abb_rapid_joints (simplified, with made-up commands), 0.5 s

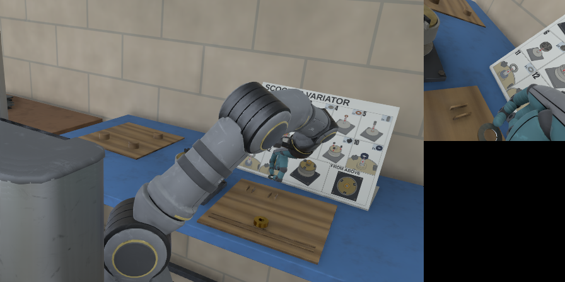R joints 57 35 46 85 14 55 -55, 534 -81 67, -11 17 -98, 84 54 0, 13, tips 15 21 91, 14 56 92, 5 38 53. Torso joints 444. Base. Camera -340 -296 456, 86 40 -32, 45 -89 9
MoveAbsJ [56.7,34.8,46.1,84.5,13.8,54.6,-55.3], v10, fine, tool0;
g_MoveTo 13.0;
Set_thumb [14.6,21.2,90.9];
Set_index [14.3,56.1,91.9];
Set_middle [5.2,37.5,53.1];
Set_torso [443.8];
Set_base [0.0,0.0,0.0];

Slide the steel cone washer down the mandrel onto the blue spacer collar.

MoveAbsJ [55.5,27.5,53.0,90.1,16.6,58.2,-56.1], v200, fine, tool0;
g_MoveTo 0.0;
Set_thumb [14.6,23.2,90.0];
Set_index [15.3,52.1,90.9];
Set_middle [5.2,37.5,54.8];
Set_base [0.0,-0.2,0.0];
